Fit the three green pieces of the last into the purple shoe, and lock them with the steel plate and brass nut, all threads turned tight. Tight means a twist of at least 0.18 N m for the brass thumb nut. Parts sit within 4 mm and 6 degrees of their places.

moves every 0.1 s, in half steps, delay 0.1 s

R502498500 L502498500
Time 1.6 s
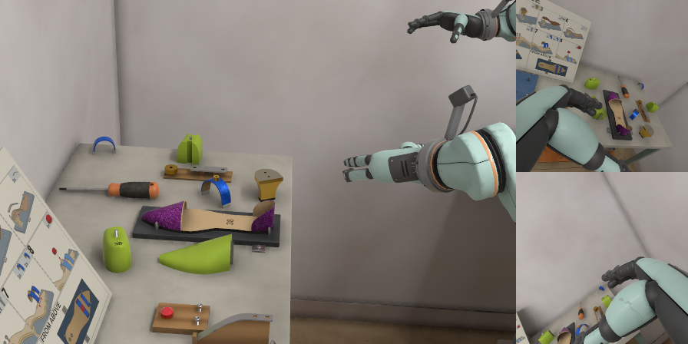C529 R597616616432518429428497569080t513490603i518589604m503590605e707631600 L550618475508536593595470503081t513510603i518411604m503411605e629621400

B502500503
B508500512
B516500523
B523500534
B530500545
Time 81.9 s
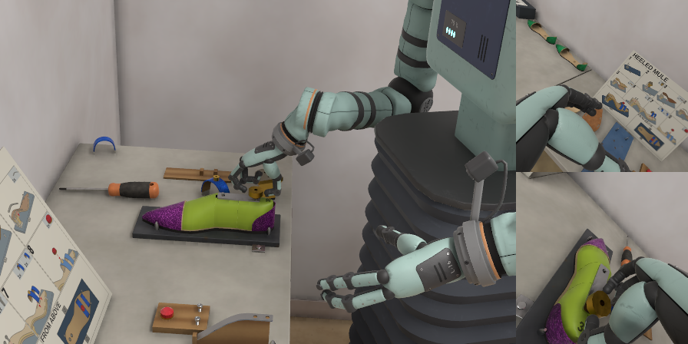C529 R508676547500600500401500517020t514516591i514561591m505537560e583641596 L533618413442536573567469568081t513510603i518411604m503411605e642621413

R498500501499394498500
R500498500496394497500
R500496500496394497500
R500496500499394498500
R500496500499394498500
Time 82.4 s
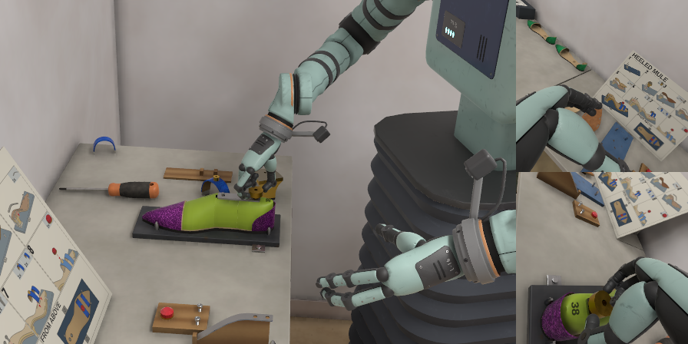C529 R509676547500600501432500427019t514517591i514561591m505537562e558617627 L533617414442536573567470568081t513510603i518411604m503411605e642621413

R497496504499396498500
R494496505499398498500e420448471
R496494500499396498500
R503494496497394499500
R504496498499392498500
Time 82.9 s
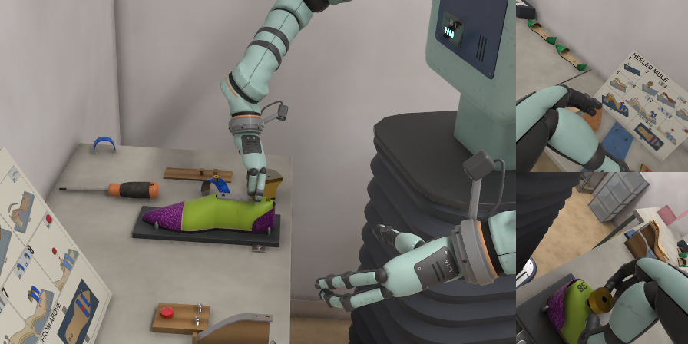C529 R508676547499600501525501403019t514517591i514562591m505537562e533599624 L533617414442536573567469568081t513510603i518411604m503411605e642621413

R504496498501392497500
R503496496499394498500
R502496499500394500500
R504496500503394501500
R503496501503394501500
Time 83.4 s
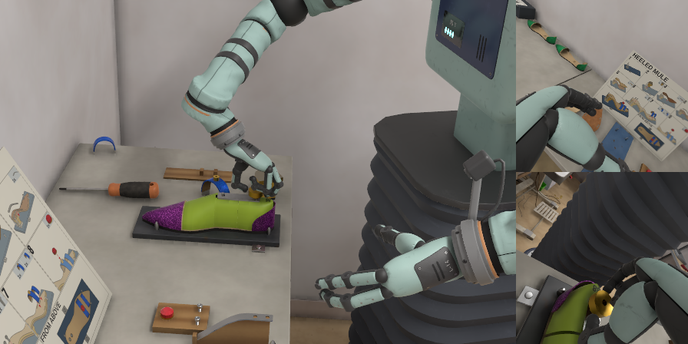C529 R508676547500600499596500470019t514517591i514562591m505537562e520601606 L533618414442536573567469568081t513510603i518411604m503411605e642621413

R503498501502404499500t500505500i500495500
R503498501502426499500
R503496501501452502500
Rt500501500i501495500
R501498502500496500500t499498499i500499499
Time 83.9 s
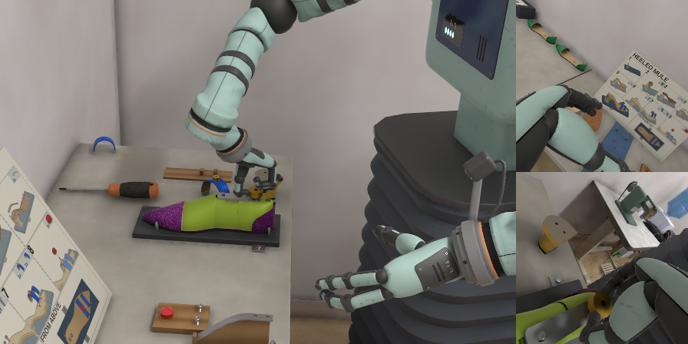C529 R509676547500600500589500545013t514521591i514558592m505537562e514601593 L533618414442536573567469568081t513510603i518411604m503411605e642621413

Rt500502498i501496498m500500499
R501498502500514500500t500505497i501494497m500500497
R502498499500540500500t500507498i501493498
R502496499500568500500i501492498m500500497
R501496502500588500500t501507498m500500497
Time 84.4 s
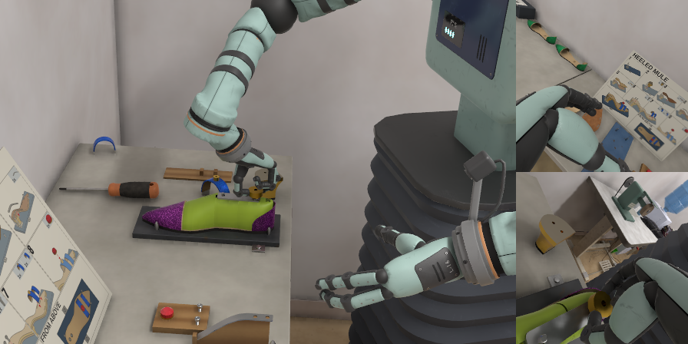C529 R509676547500600500594500534012t514521590i515556591m505537560e515601594 L533618414442536573567469568081t513510603i518411604m503411605e642621413

R501498502500600500500i501492497
R499498503500604500500m500500497
R499498503498604501500e539496572
R498498501498602501500
R499498503500602500500m500500498
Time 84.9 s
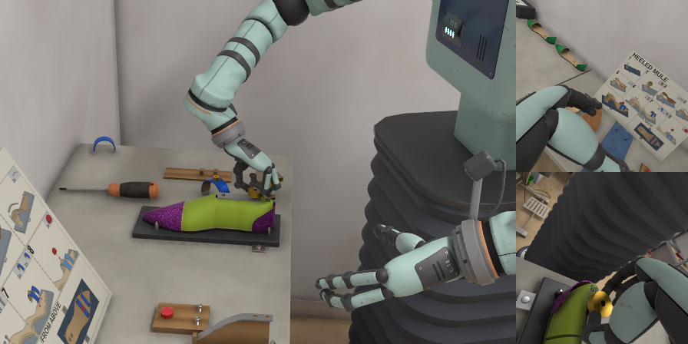C529 R509676547500600500583500444012t514522591i514556592m505537556e523601611 L533617414442536573567469568081t513510603i518411604m503411605e642621413

R499498503500604500500
R497500504498604501500
R500500504498600501500m500501498
R502500504500598500500e554514535
R503500501498596501500
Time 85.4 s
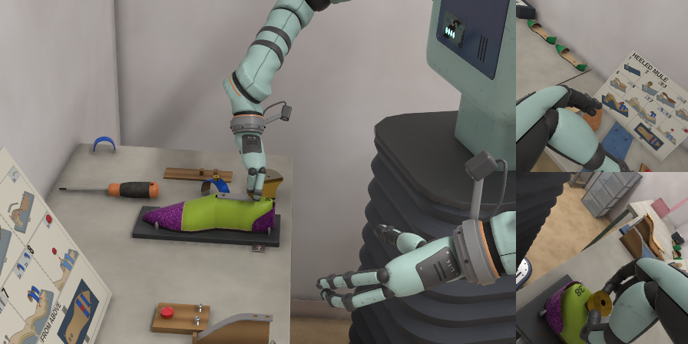C529 R508676547500600501499501400012t515522591i514556591m505537554e535598627 L533617414442536573567470568081t513510603i518411604m503411605e642621413

R502498499498598501500
R500498500499602503500
R499498503502606504500
R499498503501608502500
R499498503501606502500
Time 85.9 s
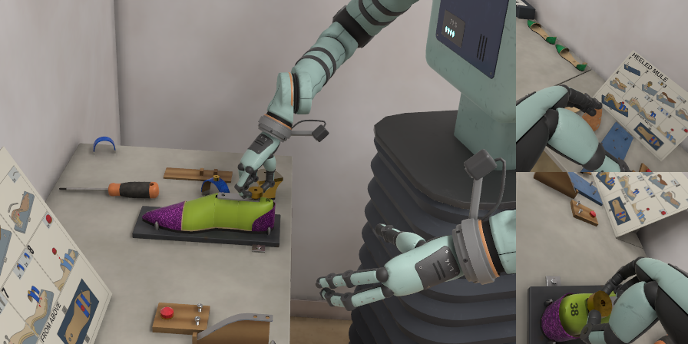C529 R508676547501600500417501444012t515522591i514556592m505538553e561621625 L533617414442536573567470568081t513510603i518411604m503411605e642621413

R499498503504606503500
R500498504503596501500t500504499i501495498
R502498504503574501500t500501500i500499500
R501498502503548501500t500499500i500501500
R499498503503522501500t500498500i500502500
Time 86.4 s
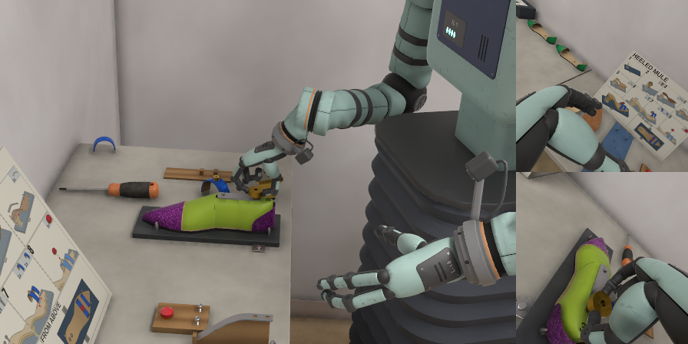C529 R509676547500600499404501530012t514521591i514556592m505538553e583642594 L533618413442536573567469568081t513510603i518411604m503411605e642621413

Rt500497500i500502500
Rt500497500i500503500
Rt499496500i499504500
hold
Rt500499500m500499504
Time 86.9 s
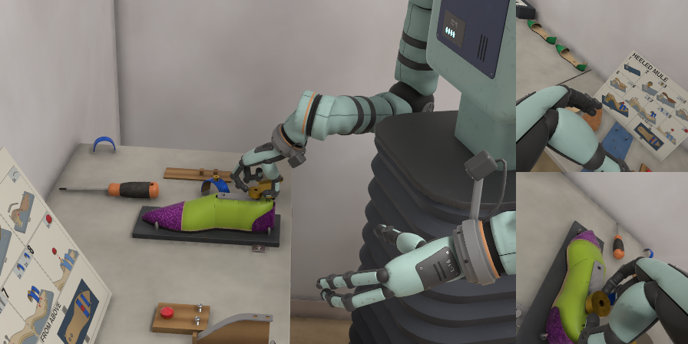C529 R508676548500600500408500539018t514517591i514560592m505538553e584643589 L533617414442536573567470568081t513510603i518411604m503411605e642621413

R500498500500494500500m500500505
R501498502500480500500m500500505e485492537
R499498503500458500500m500500505
R496498502500428500500m500500504
R498498501499406498500m500499504e426432635
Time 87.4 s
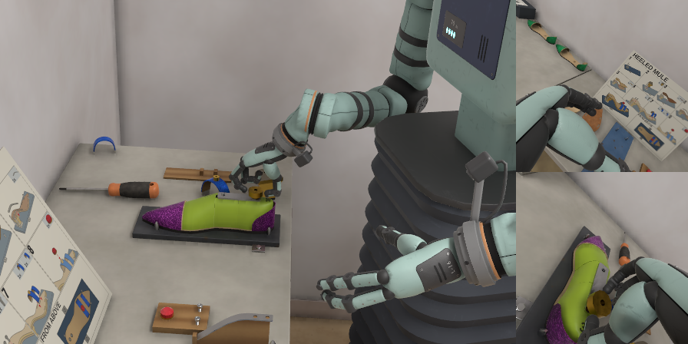C529 R509676547500600501403499522020t514516591i514562592m505537558e581641597 L533618413442536573567469568081t513510603i518411604m503411605e642621413

R498498501497398499500
R498498501497396499500
R500496500499396498500
R502496499499396498500
R501496497498396496500
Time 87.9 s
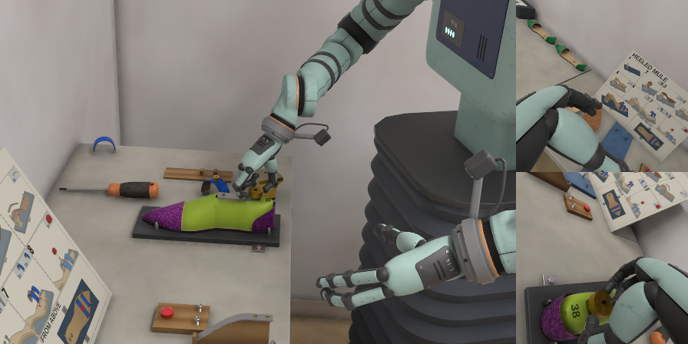C529 R508676547499600501425500433020t514516591i514562592m505536562e558617627 L533617414442536573567470568081t513510603i518411604m503411605e642621413

R498496501498400496500
R494496505499402498500e406420474
R493494504500402500500
R498492496497400499500
R502494495496398497500
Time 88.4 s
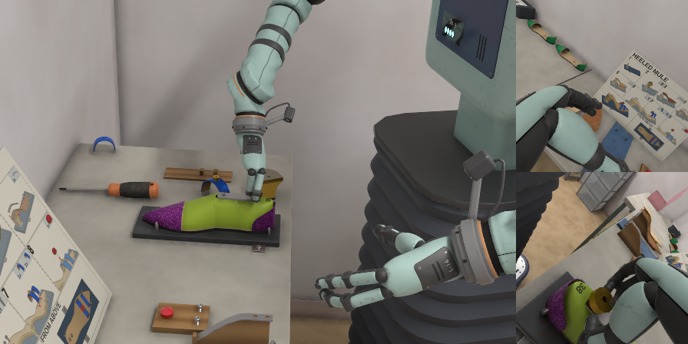C529 R508676548499600502512502401020t514516591i514562592m505536562e532595625 L533617414442536573567469568081t513510603i518411604m503411605e642621413

R504494495499396498500
R503496496500396500500
R501496497500396500500
R504496498502396499500
R504496498502396499500
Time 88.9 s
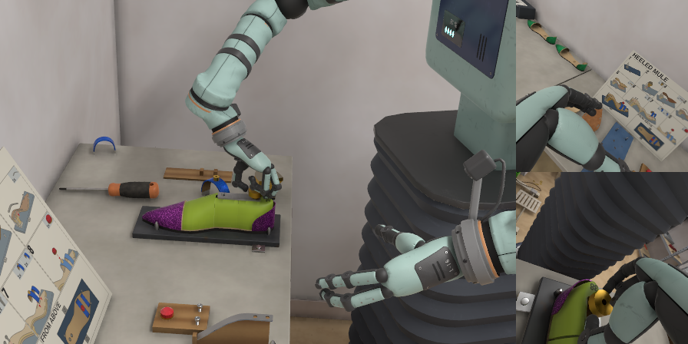C529 R508676547500600499589500455020t514516591i514562592m505536562e520598609 L533618414442536573567469568081t513510603i518411604m503411605e642621413

R503496501500396500500
R503496501501396502500e472492438
R503498501501402502500t500505500i501496500
R503498501503422501500i501495500
R501496502503446501500i501495500
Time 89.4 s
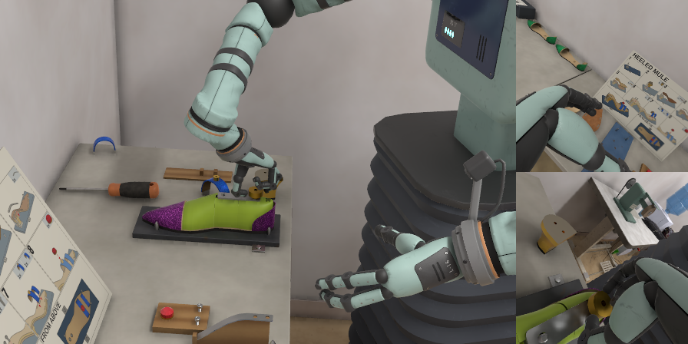C529 R509676547500600499588500548019t514517591i514561592m505536562e513598592 L533618414442536573567469568081t513510603i518411604m503411605e642621413

R500498500500472500500i500495500
Rt500499499i500498499
Rt500502498i501495498m500500499
R503496501500508500500t500506497i502493496m500500497
R501496502500532500500i501493497
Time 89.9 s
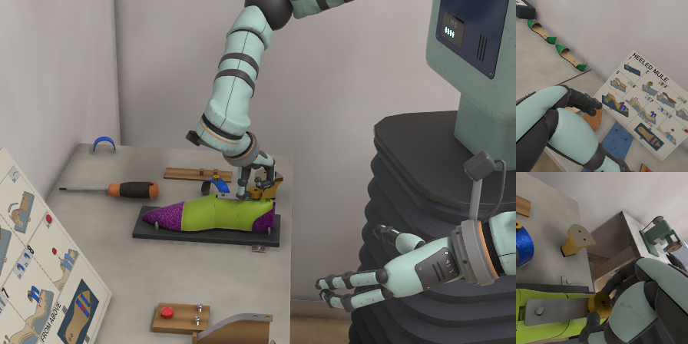C529 R509676547500600500573500569014t515520591i514557592m505536562e512598589 L533618414442536573567469568081t513510603i518411604m503411605e642621413

R501498502500560500500t500508497i501492497m500500497
R501498502500582500500t501507498m500500497
R500496500500596500500
R500496500500602500500t501506498i501493497m500500497
R501498502498604501500t501507498i501492497
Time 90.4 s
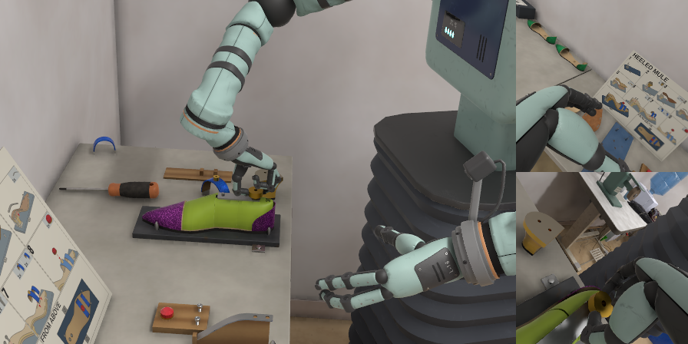C529 R509676547500600500599500514013t514521591i515556591m505536557e514598597 L533618414442536573567469568081t513510603i518411604m503411605e642621413

R501498502498604501500m500500497
R499498503500602500500t501507497
R499498503500602500500m500501498e543492570
R499498503498604501500
R499498503498604501500
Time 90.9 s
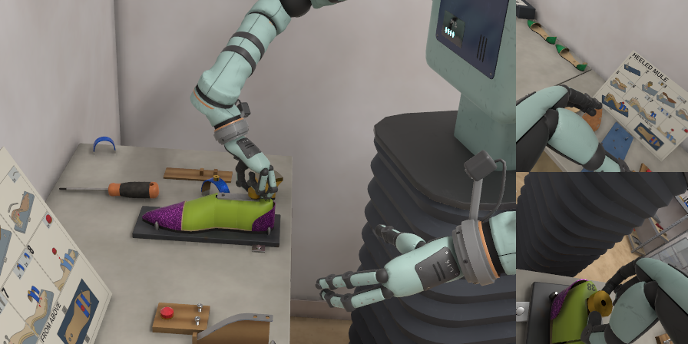C529 R508676547500600501566501425012t514521591i514556591m505537554e524598616 L533617414442536573567469568081t513510603i518411604m503411605e642621413

R500498504500602500500
R502498504500598500500e538492539
R504498500498594501500e568538535
R504498498496596502500
R500496500499600503500
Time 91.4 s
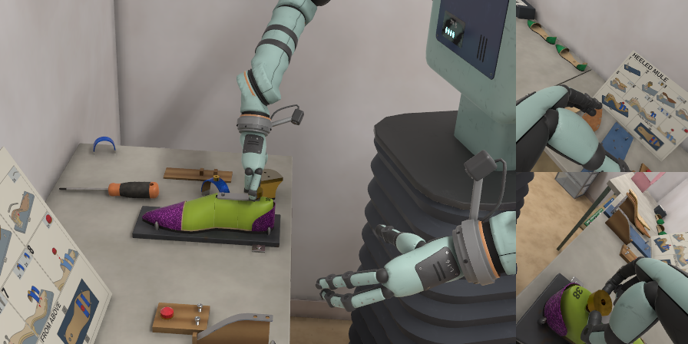C529 R508676547501600501476502403012t514522590i514556591m505537553e538598629 L533617414442536573567469568081t513510603i518411604m503411605e642621413

R501498502499604503500
R499496503499606503500
R499496503502606504500
R498496501504602503500t501505499i501494498
R499496503503580501500t500502499i500498499
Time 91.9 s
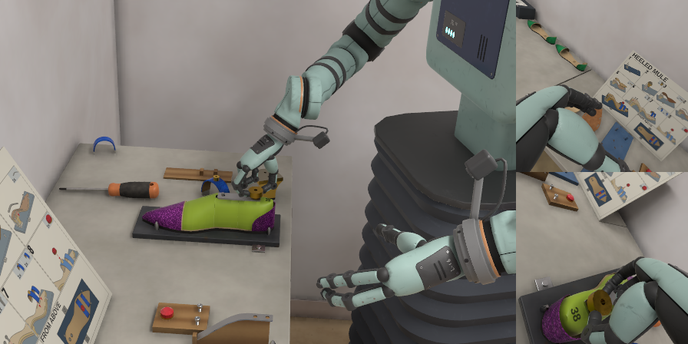C529 R508676547501600499406501466012t514522590i514556591m505537553e566627620 L533617414442536573567470568081t513510603i518411604m503411605e642621413

R499498503501554502500t500499500i500501500
R499498503502530504500i500502500
Rt500498500i500502500
Rt500497500i500503500
Rt499496501i499503500
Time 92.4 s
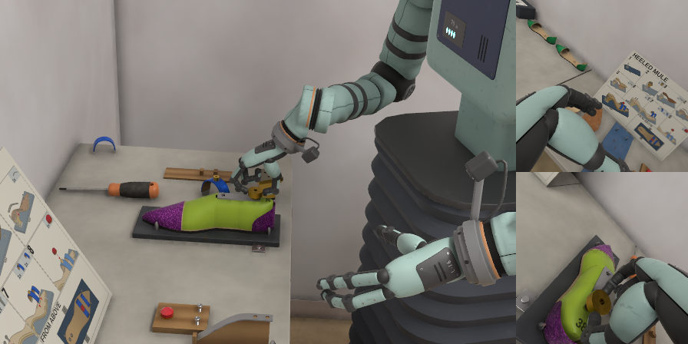C529 R508676547500600500401500510014t513520591i514558592m505537553e577638605 L533617414442536573567470568081t513510603i518411604m503411605e642621413

Rt499496500
Rt500498500i500502500m500500501
Rt500500499i500501500m500499505
Rm500499506
R500498500500492500500t501501500m500499506
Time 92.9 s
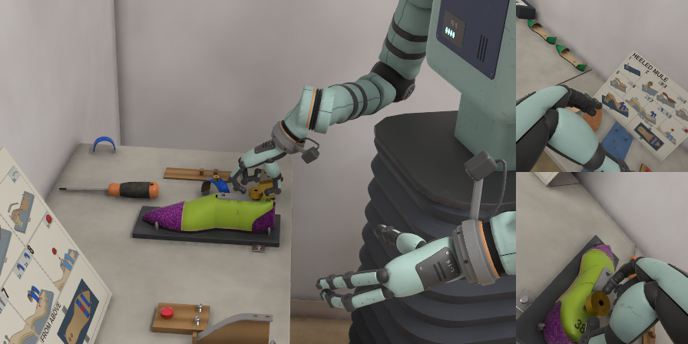C529 R508676547500600500401500510020t513516591i514561592m505537555e577638605 L533617414442536573567469568081t513510603i518411604m503411605e642621413

R500498500500478500500m500500505
R500498500500452500500
R500498500499420498500
R498498501499400498500
R498498501499394498500
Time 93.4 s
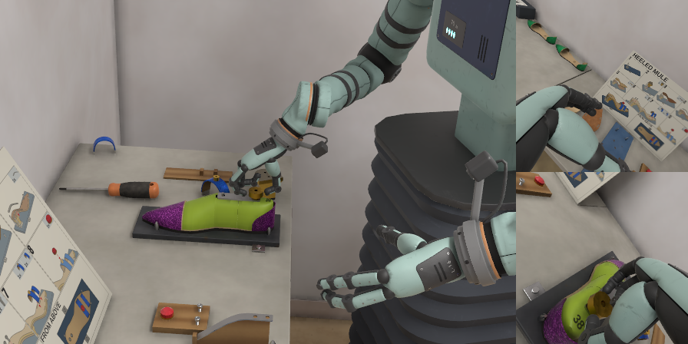C529 R508676547500600501404500473019t514517591i514561592m505536562e569630617 L533617414442536573567470568081t513510603i518411604m503411605e642621413

R500498500499394498500
R502496499499394498500
R501496502498398496500
R496496505499406498500
R493496504500410500500
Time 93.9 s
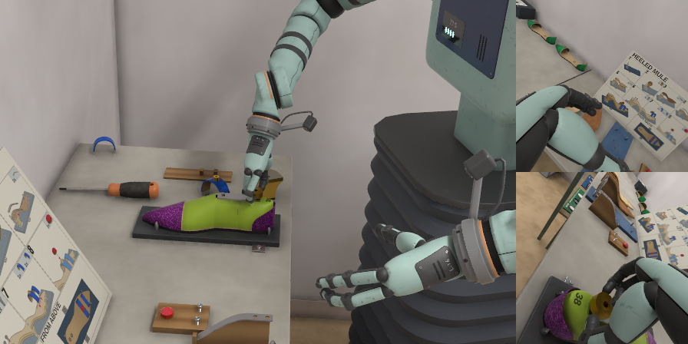C529 R509676546500600501472501404019t514517591i514561592m505536562e539600629 L533617414442536573567470568081t513510603i518411604m503411605e642621413

R498494501499404498500
R504494498498396496500
R503494496499394498500
R503496496499392498500
R504496498499394498500
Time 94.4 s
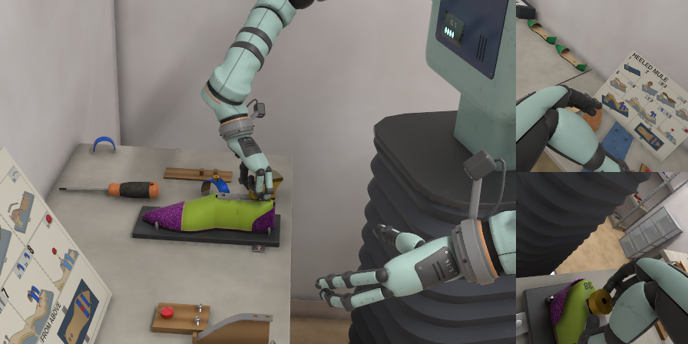C529 R508676547499600500561501421019t514517591i514561592m505536562e524596617 L533617414442536573567470568081t513510603i518411604m503411605e642621413

R502496499500394500500
R502496499503394501500e460496422
R504496500503394501500
R504498503502394499500
R504498503502400499500t500504500i500496500
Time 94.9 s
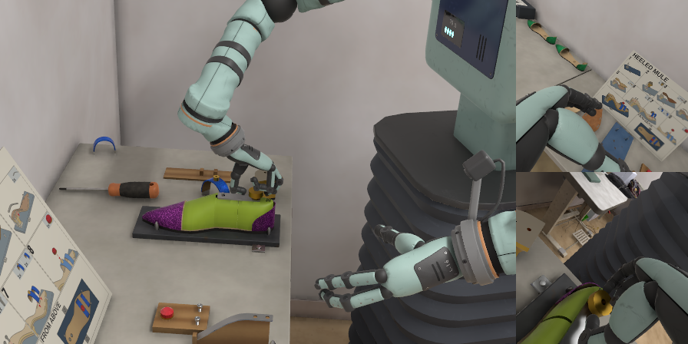C529 R508676547500600499600500509019t514517591i514561592m505536562e514597598 L533618414442536573567469568081t513510603i518411604m503411605e642621413

R503496501501420502500t500505500i500495500
R501496502501444502500i501495500
R501498502500472500500i501495500
R501498502500492500500t500498499i500499499
Rt500501498i500497498
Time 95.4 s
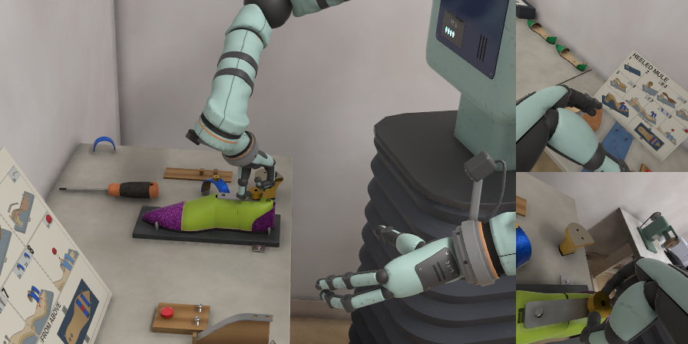C529 R509676547500600500574500567013t514521591i514557592m505536562e511597589 L533618414442536573567469568081t513510603i518411604m503411605e642621413

R501498502500508500500t500504498i501494497m500500497
R502498499500532500500t500507498i501493497
R502498499500560500500
R501498502500584500500t501507498i501492497m500500497
R501498502500598500500
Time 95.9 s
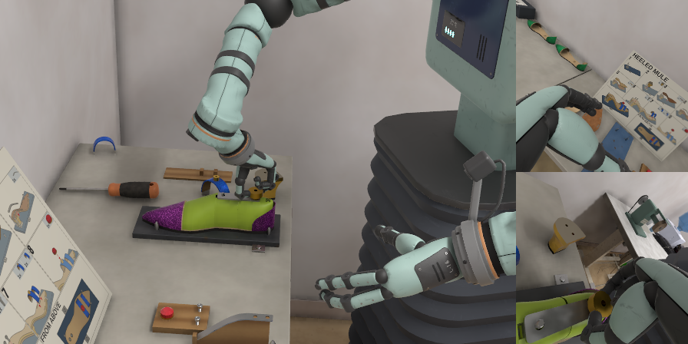C529 R509676547500600500588500547012t514521590i514556591m505536559e512597591 L533618414442536573567469568081t513510603i518411604m503411605e642621413

R500498500500604500500m500500497
R500498500500604500500m500500497e529496569
R501498502500604500500
R499498503498606501500
R498498501498606501500m500501498
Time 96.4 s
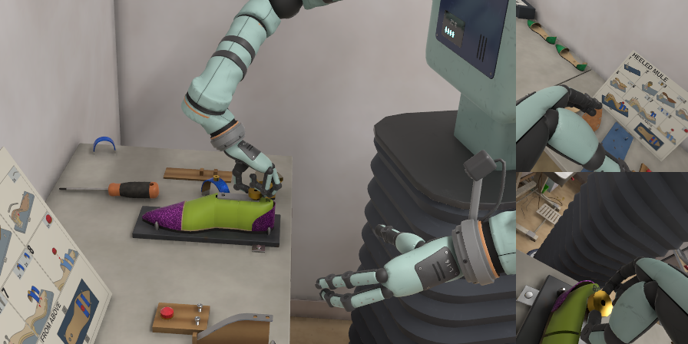C529 R509676547500600501588500453012t514522590i514556591m505536555e519597608 L533617414442536573567469568081t513510603i518411604m503411605e642621413

R499498503498604501500e542486564
R499498503500604500500
R499500503500602500500
R501500502498594501500e543504539
R504498498497586499500e580558537
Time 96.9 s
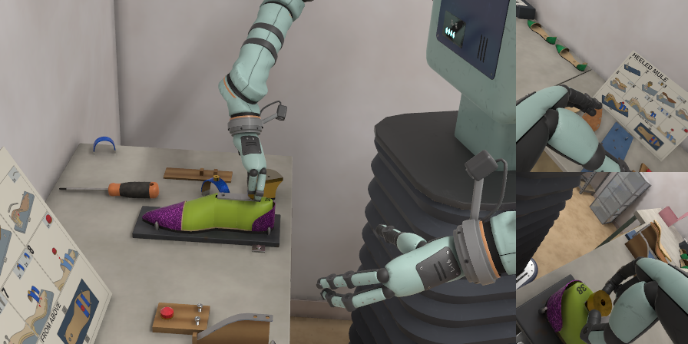C529 R508676547500600502507502400012t515522590i514556591m505537553e529593624 L533617414442536573567470568081t513510603i518411604m503411605e642621413

R504498498498588501500e608596525
R501498502499598503500
R499498503499606503500
R499498503502608504500
R499498503504608503500
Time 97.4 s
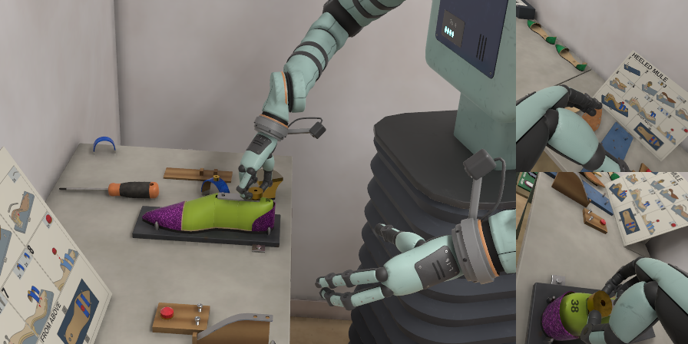C529 R508676547502600499426501433012t514522591i514556591m505537553e555615628 L533617414442536573567470568081t513510603i518411604m503411605e642621413

R499498503502606504500t500506498i501492498
R499498503502590504500t500503499i501496499
R500498504503564501500t500499500i500501500
R501498502503536501500
Rt500498500i500502500
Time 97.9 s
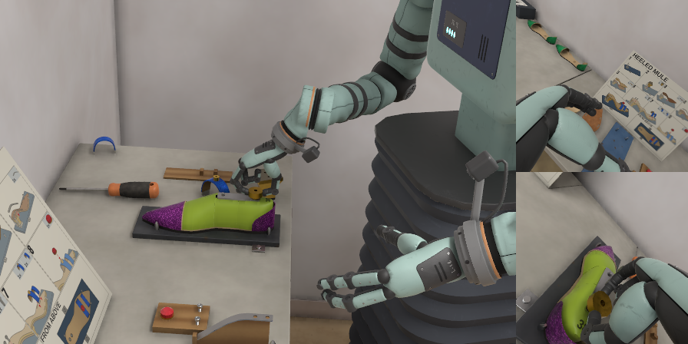C529 R508676547500600499401500514012t514521591i515556592m505537553e578639603 L533617414442536573567470568081t513510603i518411604m503411605e642621413

R499498503502502499500t500497500i500502500
Rt499496500i499504499
Rt499496500
Rt500499500m500499502
Rm500500505
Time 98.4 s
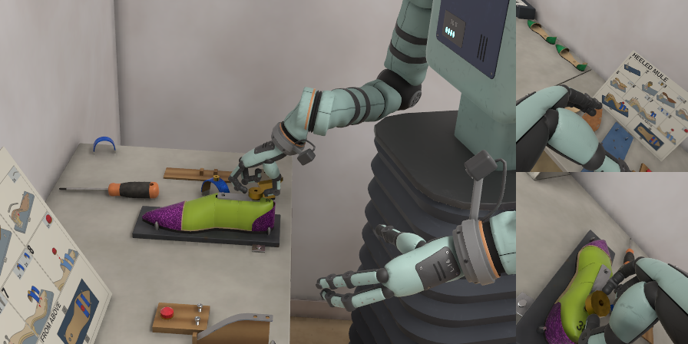C529 R508676547500600500402500519019t513517591i514560591m505537553e580640599 L533617414442536573567470568081t513510603i518411604m503411605e642621413

Ri500501501m500499506
R501498502500496500500m500499506
R500498500500482500500m500500504e483486533
R498498501500460500500m500500503
R498498501498432501500
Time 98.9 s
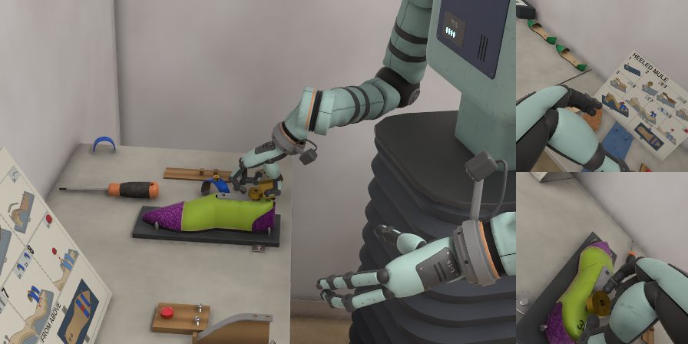C529 R509676547500600501401500513019t514517591i514562592m505536560e578639602 L533617414442536573567469568081t513510603i518411604m503411605e642621413

R498498501497408499500
R498498501499400498500
R500498500499400498500
R502498499499398498500
R499496498497400499500
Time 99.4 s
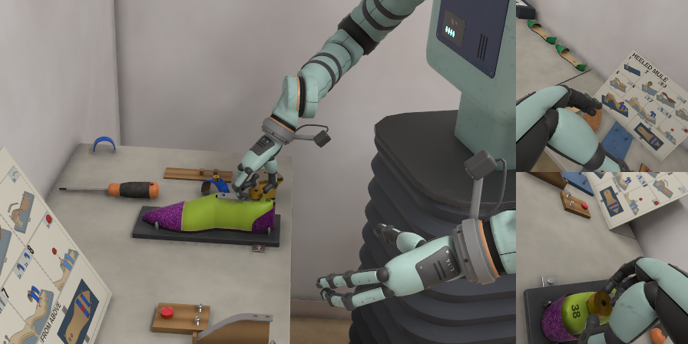C529 R508676547500600501423501436019t514517591i514562592m505536562e558618626 L533617414442536573567470568081t513510603i518411604m503411605e642621414

R497494499496406497500
R496496502499412498500e389400476
R496496505500416500500
R496494502500414500500
R501494497499408498500
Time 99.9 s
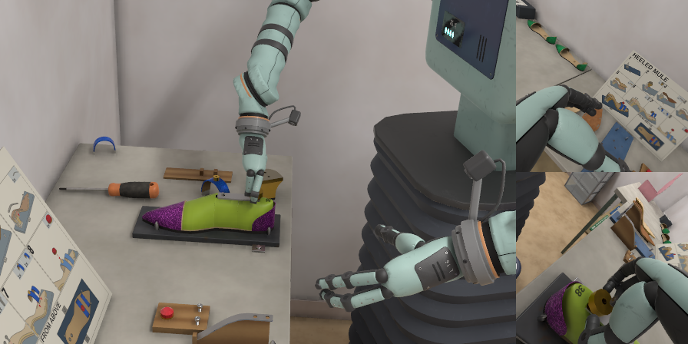C529 R508677547499600501501501400019t514517591i514562592m505536562e531593625 L533618414442536573567469568081t513510603i518411604m503411605e642622413

R505496497499402498500
R504494498499400498500
R503496496499400498500
R503498496500398500500
R502496499502398499500
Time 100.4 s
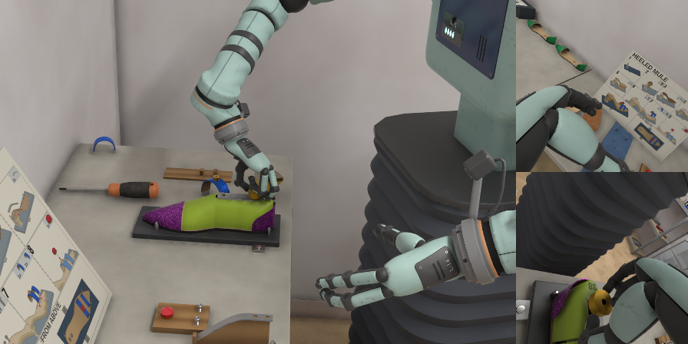C529 R508676547500600499580500440019t514517591i514562592m505536562e521596612 L533617414442537573567470568081t513510603i518411604m503411605e642621413

R503496501503398501500e461494425
R503496501501398502500t500501500i500499500
R503496501500412500500t500505500i500495500
R503498501503430501500
R503498501503456501500i500495500
